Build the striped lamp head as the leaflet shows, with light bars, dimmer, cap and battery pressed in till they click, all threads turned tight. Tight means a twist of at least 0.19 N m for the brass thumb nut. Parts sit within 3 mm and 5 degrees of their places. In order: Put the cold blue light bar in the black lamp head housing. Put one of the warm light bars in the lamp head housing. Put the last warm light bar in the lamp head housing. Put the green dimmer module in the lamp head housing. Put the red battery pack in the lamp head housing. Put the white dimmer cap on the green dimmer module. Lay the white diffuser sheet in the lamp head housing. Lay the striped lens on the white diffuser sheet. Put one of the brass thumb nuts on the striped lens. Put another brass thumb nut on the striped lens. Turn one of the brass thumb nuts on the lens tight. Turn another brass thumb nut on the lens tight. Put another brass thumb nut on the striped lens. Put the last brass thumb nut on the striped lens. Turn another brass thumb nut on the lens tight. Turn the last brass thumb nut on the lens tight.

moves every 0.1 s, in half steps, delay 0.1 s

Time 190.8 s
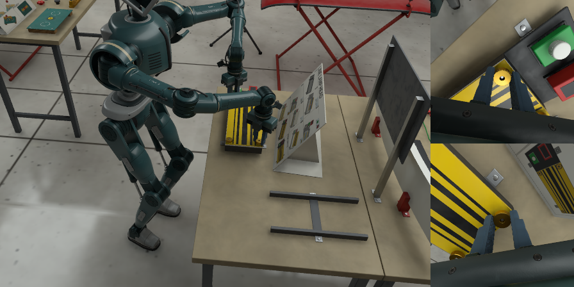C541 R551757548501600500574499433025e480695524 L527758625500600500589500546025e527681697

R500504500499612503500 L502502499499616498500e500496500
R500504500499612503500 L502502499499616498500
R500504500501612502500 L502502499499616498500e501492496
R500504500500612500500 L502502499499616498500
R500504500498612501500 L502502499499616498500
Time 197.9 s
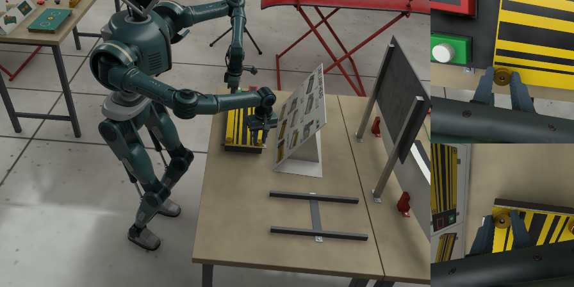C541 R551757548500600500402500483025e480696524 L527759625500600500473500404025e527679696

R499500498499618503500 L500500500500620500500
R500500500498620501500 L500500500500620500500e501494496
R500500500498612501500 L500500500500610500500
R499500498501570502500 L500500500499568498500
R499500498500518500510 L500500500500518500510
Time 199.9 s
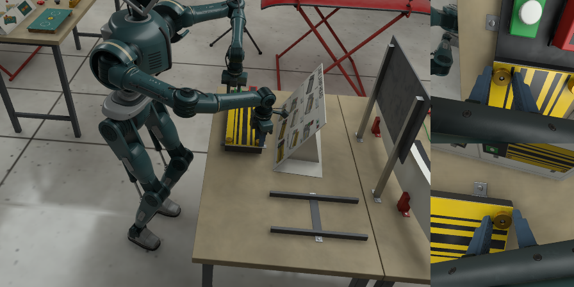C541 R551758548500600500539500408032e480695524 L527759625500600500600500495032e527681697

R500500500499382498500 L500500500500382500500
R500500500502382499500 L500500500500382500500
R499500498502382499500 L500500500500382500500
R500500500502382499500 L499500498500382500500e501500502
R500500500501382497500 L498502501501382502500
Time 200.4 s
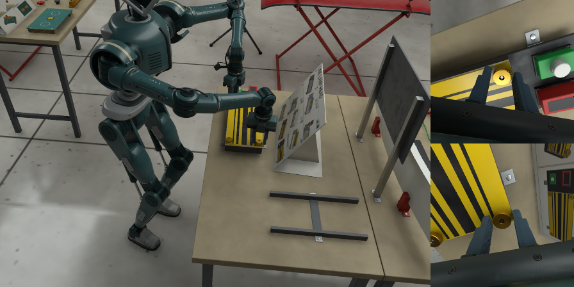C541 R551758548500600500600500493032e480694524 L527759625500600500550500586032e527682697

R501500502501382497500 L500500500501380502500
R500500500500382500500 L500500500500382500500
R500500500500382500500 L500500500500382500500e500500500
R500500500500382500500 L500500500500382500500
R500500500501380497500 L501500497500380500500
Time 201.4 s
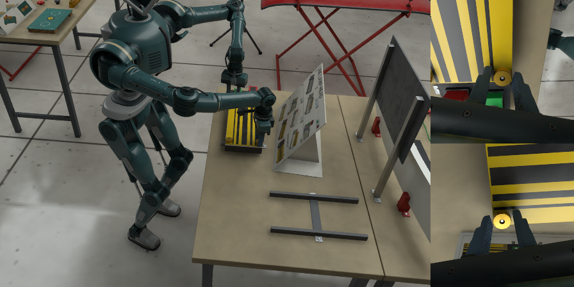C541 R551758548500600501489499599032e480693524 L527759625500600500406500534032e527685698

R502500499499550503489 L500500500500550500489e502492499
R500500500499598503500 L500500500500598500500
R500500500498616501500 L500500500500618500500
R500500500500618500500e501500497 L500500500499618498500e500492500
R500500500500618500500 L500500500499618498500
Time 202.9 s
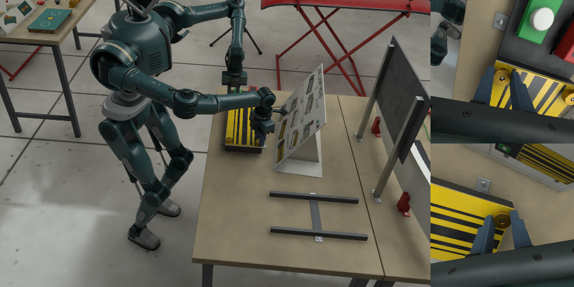C541 R551758548500600500536500407025e480696524 L527759625500600500600500491025e527681697

R500500500500618500500 L502500499499618498500
R500500500499618503500 L502500499499618498500
R500500500499620503500 L502500499499618498500e500494500
R500500500498620501500 L502500499499618498500
R500500500498618501500 L502500499499618498500
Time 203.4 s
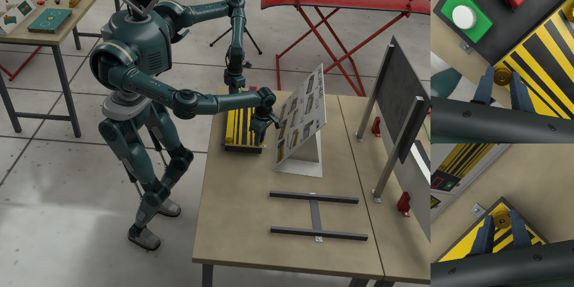C541 R551758548500600500432500426025e480696524 L527759625500600500537500407025e527679696

R499500498499618503500 L502500499499618498500e501492496
R499500498499618503500 L502500499499620498500
R499500498499618503500 L502500499499618498500
R500500500499618503500 L502500499499618498500
R500500500499620503500 L502500499499618498500e500492500
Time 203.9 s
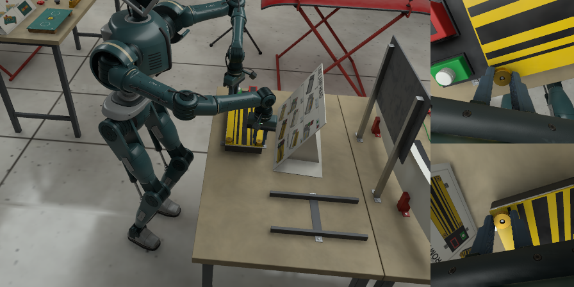C541 R551758548500600500403500526025e479697524 L527759625500600500434500425025e527678696

R500500500501612502500 L500500500500612500500
R499500498501570502500 L500500500500570500500
R499500498500516500510 L500500500500518500510
R499500498500456500507 L502500499500456500507
R500500500500408500500 L502500499500406500500
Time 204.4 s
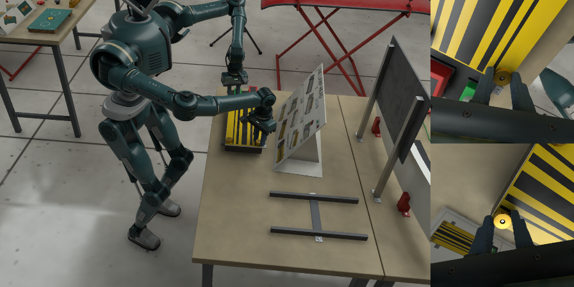C541 R551758548500600500433500575032e479698524 L527759625500600500404500474031e527677695

R501500502502386499500 L500500500500384500500e500500500
R501500502502382499500 L498500501500382500500
R500500500500380500500 L500500500500382500500
R500500500500380500500 L501500502501382502500
R500500500502382499500 L501500502499382503500e499500503
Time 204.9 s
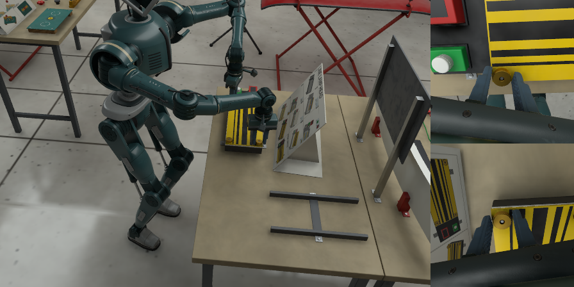C541 R551758548499600500402499479032e480697524 L527759625500600500476500403032e527678696

R500500500501382497500 L500500500498382501500
R500500500501382497500 L500500500500382500500
R500500500500382500500 L498502501501382502500
R503500501500382500500 L500500500500380500500e500502500
R501500502502382499500 L500500500500382500500
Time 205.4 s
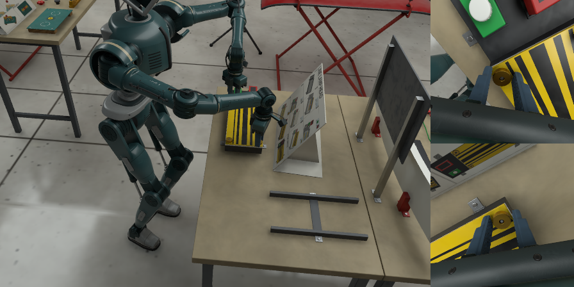C541 R551758548500600499474499403032e480696524 L527759625500600500575500434032e527680697

R500500500501382497500 L500500500500382500500
R499500498501380497500 L500500500500380500500
R500500500502382499500 L498500501500382500500e500502500
R500500500500382500500 L498500501500382500500
R501500502499382498500 L499500498500382500500
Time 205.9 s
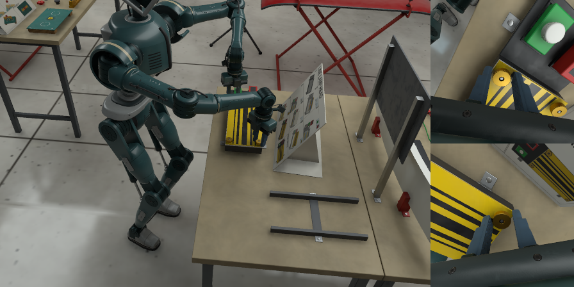C541 R551758548500600500574500433032e480695524 L527759625501600500593499537032e527681697

R499500503502380499500 L500500500499380503500e499506503
R500500500502382499500 L500500500498382501500
R499500498500382500500 L500500500500382500500
R499500498499380498500 L500500500501382502500e501506496
R500500500502382499500 L500500500501382502500
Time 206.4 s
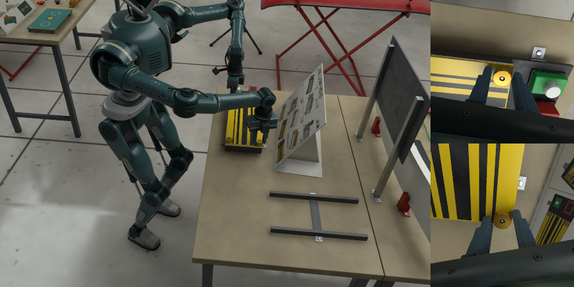C541 R551758548500600500593500536032e480695524 L527759625500600500508500600032e527683697

R500500500502382499500 L499500498500382500500
R500500500502382499500 L500500500500382500500e500502500
R500500500499382498500 L500500500500382500500
R500500500499390498500 L500500500500390500500
R500500500500430500500 L500500500501430502500
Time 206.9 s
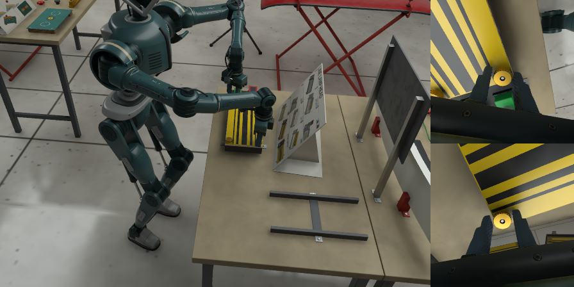C541 R551758548500600500511500599032e480694524 L527759625500600500416500553032e527684697

L502500499500474500500
R500500500500496500500 L500500500500496500500
hold
hold
R500500500500550500490 L500500500500550500490
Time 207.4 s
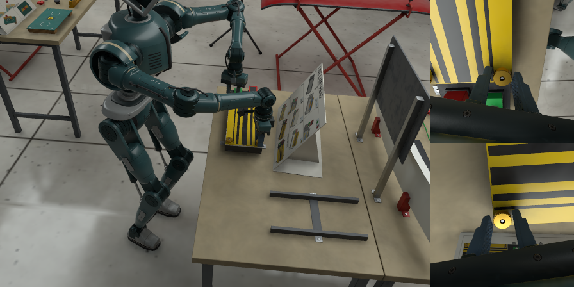C541 R551758548500600500490500599032e480694524 L527759625500600500406500535032e527685698

R500500500500598500500 L500500500500598500500e502492499
R500500500501618502500 L500500500500616500500
R500500500501618502500 L500500500499618498500
R500500500499620503500e501502502 L500500500499620498500e499490498
R500500500498618501500 L500500500500618500500
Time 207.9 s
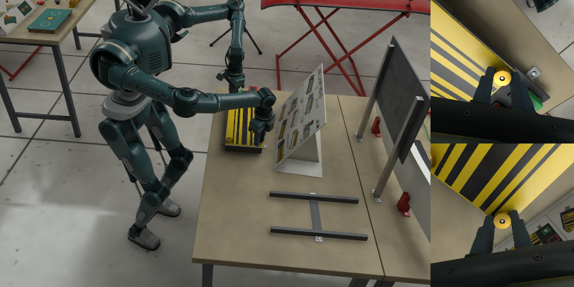C541 R551758548500600501572499570025e480694524 L527759625500600500469500595025e527684697

R500500500498618501500 L500500500500618500500
R500500500498620501500 L500500500499620498500e499494498
R500500500501620502500 L500500500499620498500
R500500500501618502500 L500500500500618500500
R500500500499618503500 L500500500500618500500e501494496
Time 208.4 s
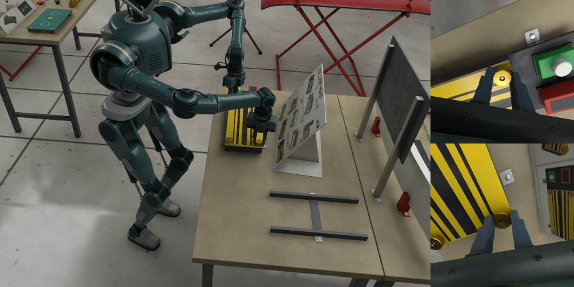C541 R551758548500600500595500467025e480695524 L527759625500600500571500571025e527682697

R500500500499618503500 L500500500499618498500
R500500500498618501500 L500500500499618498500
R500500500500618500500 L502500499499618498500e501492496
R500500500500618500500 L502500499500618500500
R500500500498620501500 L502500499499620498500
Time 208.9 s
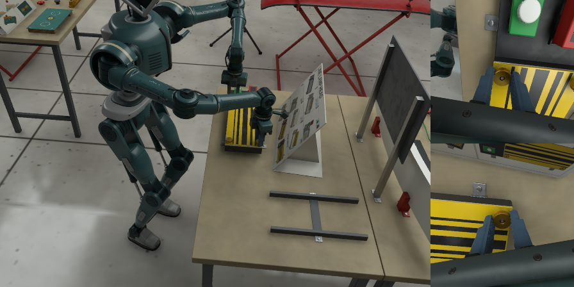C541 R551758548500600500514500401025e480696524 L527759625500600500595500470025e527680697

R500500500499620503500 L502500499499620498500e501496496
R500500500501618502500 L502500499499618498500
R500500500498618501500 L502500499499618498500
R500500500498618501500 L502500499499618498500e501494496
R500500500501618502500 L502500499499618498500
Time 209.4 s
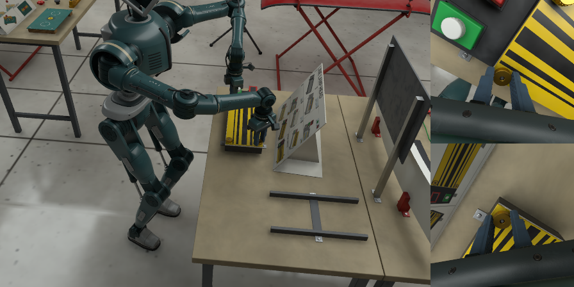C541 R551758548500600499418500443025e480696524 L527759625499600500516500401025e527680696

R499500498501618502500 L502500499499618498500e501492496
R499500498499618503500 L502500499499618498500
R499500498499620503500 L502500499499620498500
R500500500499620503500 L500500500499618498500e500494500
R499500498499610503500 L500500500499610498500
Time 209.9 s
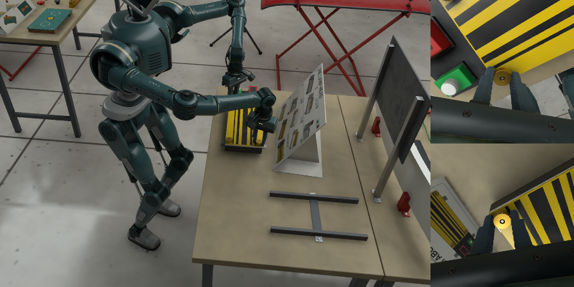C541 R551758548500600500412500547025e480697524 L527759625500600500419500441025e527678696

R499500498501570502500 L500500500500570500500
R499500498500518500510 L500500500502518499510
R500500500500456500507 L502500499502456499507
R500500500500406500500 L502500499500408500500e500500500
R501500502502384499500 L501502502498386501500
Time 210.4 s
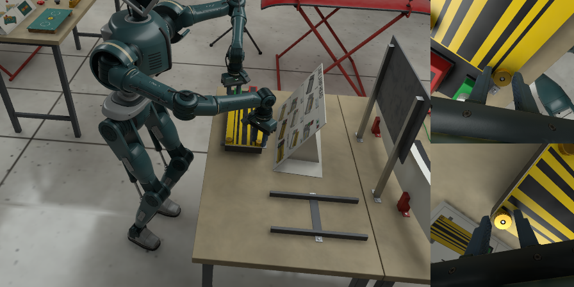C541 R551758548500600500422500562032e479697524 L527759625500600500410500457032e528678695

R500500500502382499500 L498500501501380502500
R500500500500382500500 L498500501501380502500e500504500
R500500500499382498500 L500500500500382500500
R500500500501382497500 L500500500500382500500
R500500500502382499500 L500500500498382501500e499502503
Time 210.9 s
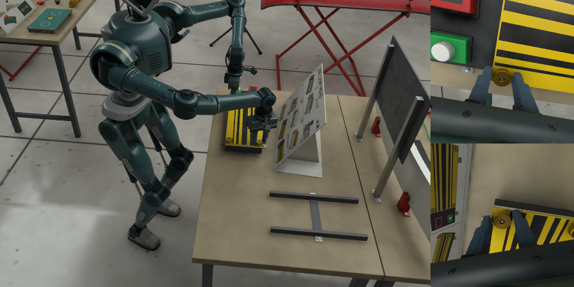C541 R551758548500600499409500459032e480697524 L527759625500600500497500400032e527679696

R501500502500380500500 L500500500498382501500
R501500502499380498500 L501500502500382500500
R500500500502382499500 L501500502501382502500
R499500498502382499500 L500500500501380502500e500504500
R500500500502382499500 L500500500500380500500
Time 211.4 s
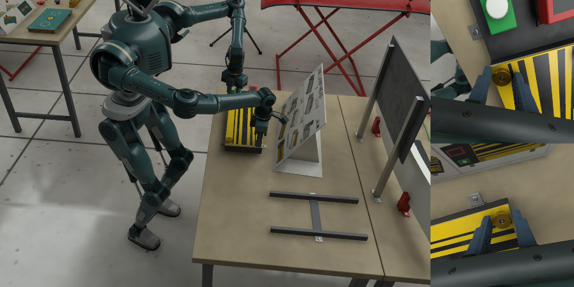C541 R551758548500600500496500400032e480696524 L527759625500600500588500452032e527680697

R501500502501382497500 L500500500500382500500
R501500502501382497500 L498500501500382500500e500504500
R500500500500380500500 L500500500500382500500
R499500498500382500500 L499500498500382500500
R500500500501382497500 L500500500500382500500e500506500
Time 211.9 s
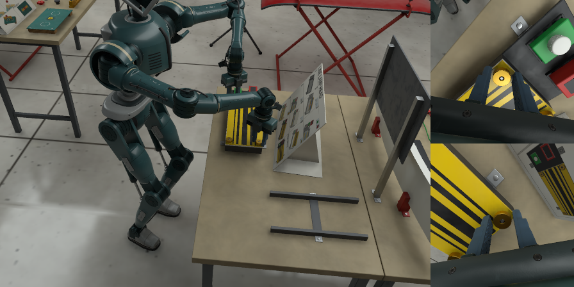C541 R551758548500600500587500451032e480695524 L527759625500600500582500557032e527681697

R500500500501382497500 L500500500500382500500
R500500500500382500500 L497500499498382501500e499504498
R500500500500382500500 L500500500498380501500
R500500500502382499500 L500500500501380502500
R500500500502382499500 L500500500501382502500e501504502
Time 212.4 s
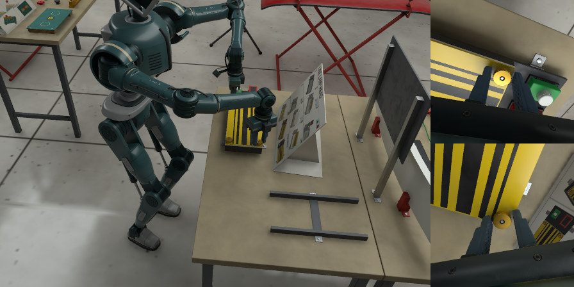C541 R551758548500600500583500555032e480695524 L527759625501600500486500599032e527683697

R500500500499380498500 L499500498500382500500
R500500500499380498500 L500500500500382500500
R500500500500390500500 L500502500501390502500e501504502
R500500500500432500500 L502500499500430500500
R500500500500474500500 L500500500500474500500
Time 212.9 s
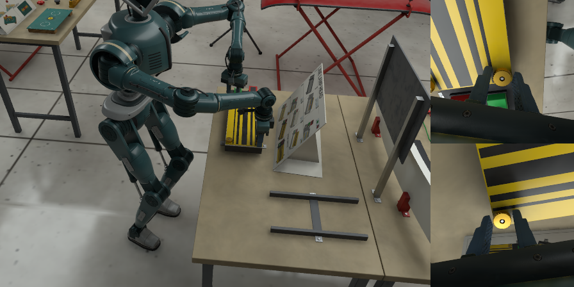C541 R551758548500600500495500600032e480694524 L527759625500600500408500539032e527685698

hold
R500500500
R500500500500510500484 L500500500500508500484
R500500500500550500500 L500500500500548500500
R500500500500592500500 L500500500500590500500
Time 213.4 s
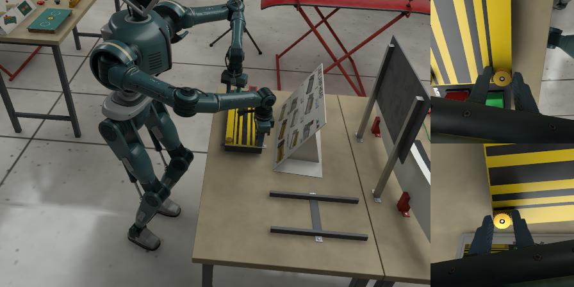C541 R551758548500600500497500600026e480694524 L527759625500600500408500540028e527685698

R500500500501612502500e500500500 L500500500500610500500e501492497
R500500500501616502500 L500500500499612498500
R500500500498618501500 L500500500499614498500
R500500500498618501500 L500500500500614500500e499492498
R500500500499618503500 L500500500500614500500
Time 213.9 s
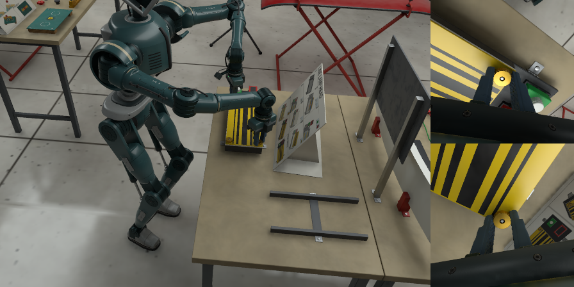C541 R551758548501600500585499553025e480694524 L527759625500600500486500599025e527684697

R500500500499618503500 L500500500499614498500
R500500500499618503500 L500500500499612498500e500490500
R500500500499618503500 L500500500500612500500
R500500500501616502500 L500500500500614500500
R500500500501616502500 L500500500500614500500
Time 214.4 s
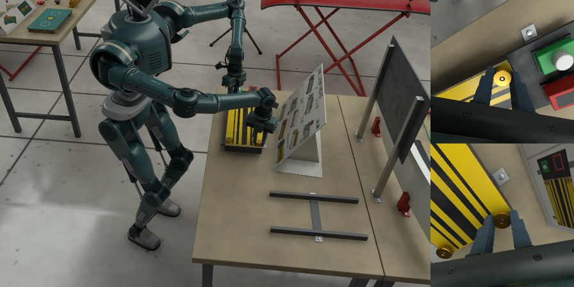C541 R551758548501600500586500450024e480695524 L527759625500600500579500562025e527681697

R500500500499618503500 L500500500500614500500e500494500
R500500500499618503500 L500500500499612498500
R500500500501618502500 L502498499499612498500
R500500500500616500500 L502498499499614498500e501490496
R500500500498616501500 L502498499499614498500
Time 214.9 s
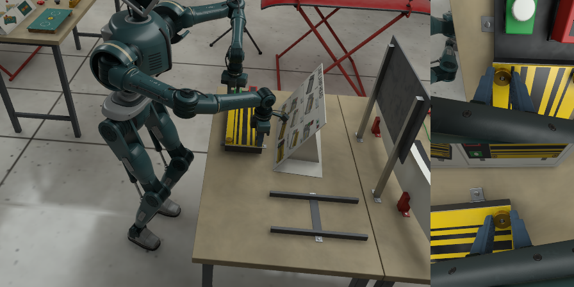C541 R551758548500600500495500400024e480695524 L527759625500600500593500462025e527681697

R500500500499618503500 L502498499499614498500
R500500500499618503500 L502498499499614498500
R500500500500618500500 L500500500499614498500e500492500
R500500500500620500500 L500500500500614500500
R500500500498616501500 L499500498500612500500
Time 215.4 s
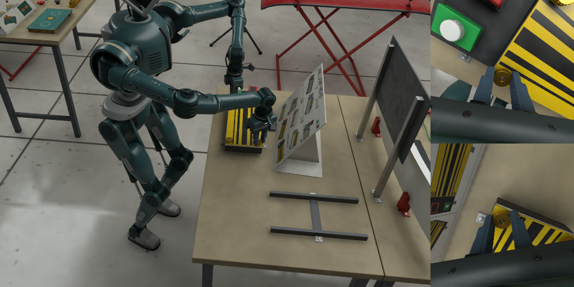C541 R551758548500600500410500456025e480696524 L527759625500600500514500401025e527679696

R500500500499586503500 L500500500500584500500
R500502500500552500500 L500500500500552500500
R499502498500526500500 L500500500500526500500
hold
L500500500500504500500
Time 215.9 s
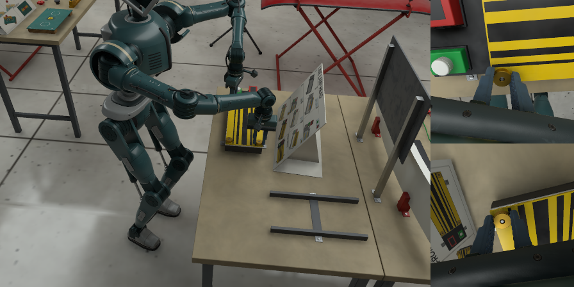C541 R551758548500600500400500510025e480696524 L527759625500600500462500408025e527679696

hold
R500502500500502500512 L500500500500502500512
hold
R500500500
hold
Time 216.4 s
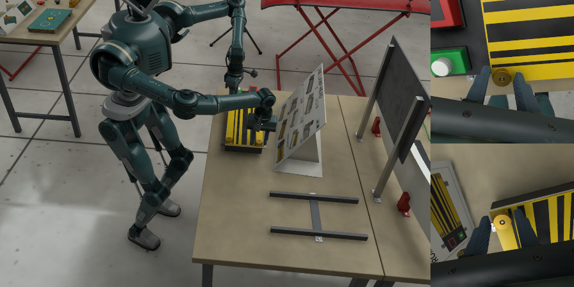C541 R551758548500600500401500511037e480696524 L527759625500600500461500408037e527679696

R500494500e500504500 L500496500
R500476500 L498476501e497482503
R498456501500500500540 L496454501500500500540
R483430507500500500540 L482430508500500500540
R465416515500500500540 L465416515500500500540
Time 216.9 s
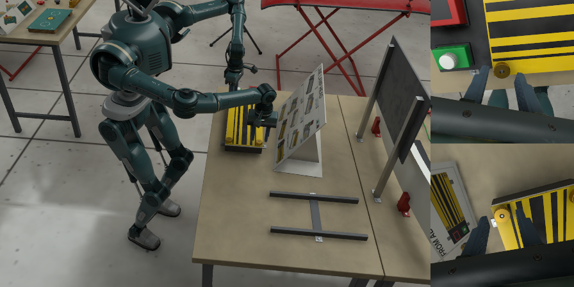C541 R550752548500600500401500511045e479695523 L526753625500600500461500408045e527676697

R448414523500500500540 L446414521500500500540
R437424526500500500540 L435424527500500500540
R442442522501500502540 L443442524500500500540e477472528
R457458518501500502533 L457458518503500501534
R478478509 L478478509
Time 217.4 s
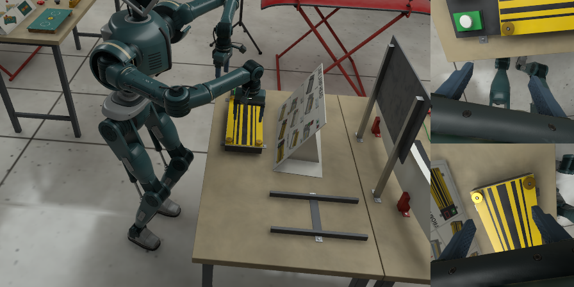C541 R536732554500600500401500511090e474686513 L512733631500600499461500408090e521668705

hold
hold
hold
hold
hold
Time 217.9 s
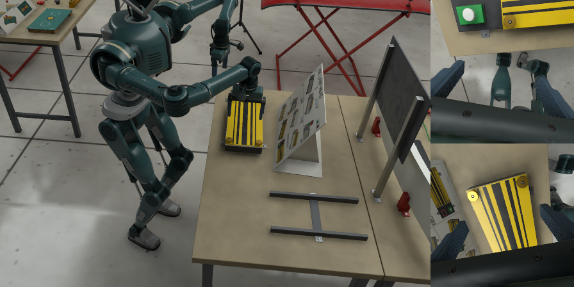C541 R535731554500600500401500511110e473685512 L511731632500600500461500408110e520666706

hold
hold
hold
hold
hold
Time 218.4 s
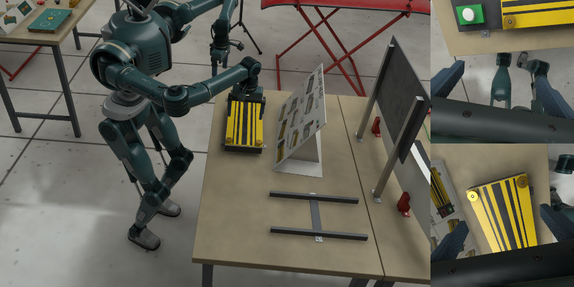C541 R535731554500600500401500511110e473685512 L511731632500600500461500408110e520666706

done
